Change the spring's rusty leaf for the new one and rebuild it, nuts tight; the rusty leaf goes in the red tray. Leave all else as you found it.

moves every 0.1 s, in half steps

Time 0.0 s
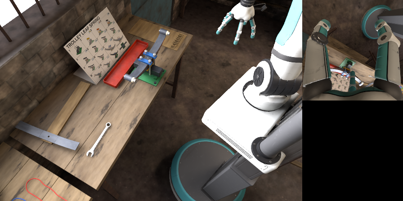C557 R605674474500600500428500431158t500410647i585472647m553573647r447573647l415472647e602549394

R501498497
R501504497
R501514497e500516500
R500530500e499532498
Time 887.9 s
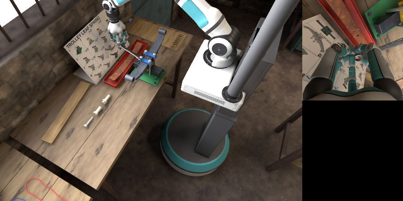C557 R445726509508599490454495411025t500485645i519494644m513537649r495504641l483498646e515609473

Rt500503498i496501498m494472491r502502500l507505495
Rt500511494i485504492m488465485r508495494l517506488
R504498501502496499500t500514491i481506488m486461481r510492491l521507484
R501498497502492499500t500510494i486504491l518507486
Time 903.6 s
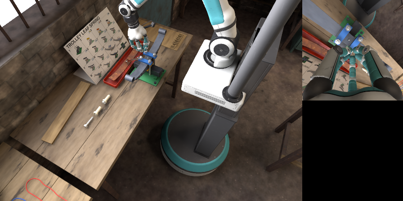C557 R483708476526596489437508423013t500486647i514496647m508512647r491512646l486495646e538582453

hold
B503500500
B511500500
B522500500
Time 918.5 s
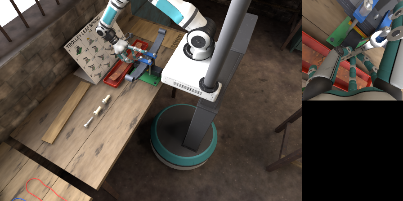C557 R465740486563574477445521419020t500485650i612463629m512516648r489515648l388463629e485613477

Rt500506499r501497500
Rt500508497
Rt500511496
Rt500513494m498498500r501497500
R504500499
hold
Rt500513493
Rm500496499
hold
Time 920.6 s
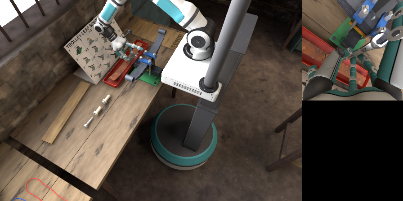C557 R462734487561576477444521419020t500489648i612463629m511519651r489519651l388463629e486610476

R493478504502500506500t500512493
R495480504
R497488503
hold
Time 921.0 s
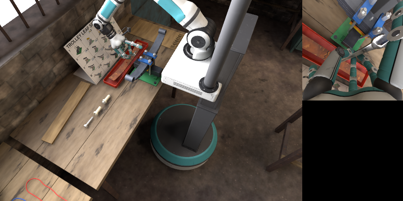C557 R461731488559577478444520420020t500490647i612463629m511520651r489520651l388463629e488607476

R503498501
hold
hold
hold
R502484499503502509500
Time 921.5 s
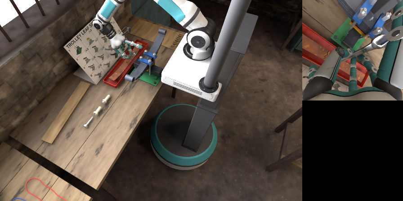C557 R461731488559578478444520420020t500491647i612463629m511520651r489520651l388463629e488607476

R499470496506504517500
R498454494510506524500
R497444492513508532500
R495438491514510533500
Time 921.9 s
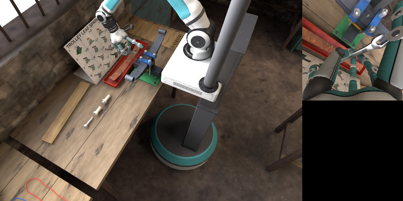C557 R459721487540590483436514424020t500491647i612463629m511520651r489520651l388463629e498594472

R494442489515514531500
R491452486513520527500
R488462483510526524500
R487470481508532518500
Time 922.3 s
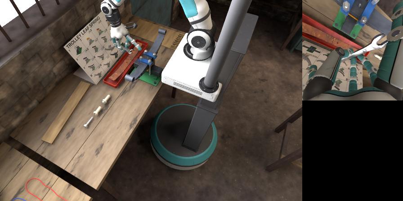C557 R456712483519597487422507438020t500491647i612463629m511520651r489520651l388463629e513582465

R487476481509534514500
R485480482508536512500
R487482481506536511500
R487484479506536511500
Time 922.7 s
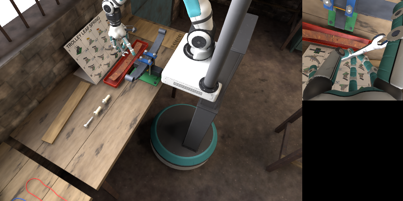C557 R452708479508599490408503462020t500491647i612463629m511520651r489520651l388463629e519579461

R487486479507536508500
R487486479509538508500
R485484480509538508500
R487484479509536508500
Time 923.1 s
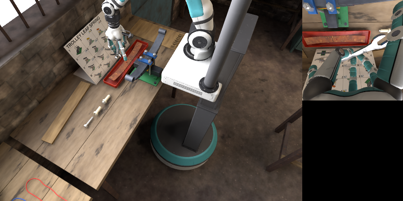C557 R448705474500600496401499490020t500491647i612463629m511520651r489520651l388463629e522577458

R487484479511536507500
R487486481510536505500
R487486481510534503500
R489488485508526504500
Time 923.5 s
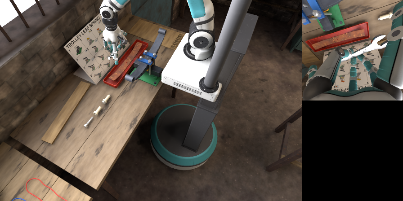C557 R444703470496600504401496516020t500491647i612463629m511520651r489520651l388463629e524576454

R494490489505518502500
R499494496503510501500
hold
hold
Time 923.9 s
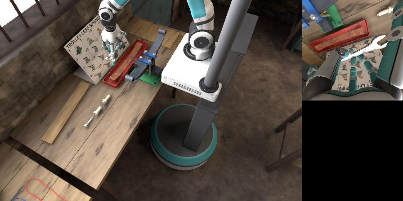C557 R443702469496600506403495522020t500491647i612463629m511520651r489520651l388463629e524576453

hold
B500503500
B500513500
B501527501
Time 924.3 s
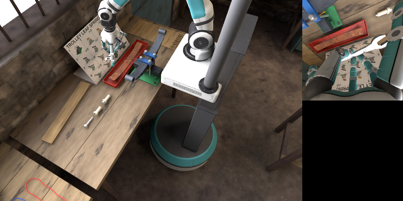C557 R442702467496600506403495522020t500491647i612463629m511520651r489520651l388463629e523576451

B501539501
B501547501
B501551501
B502550501
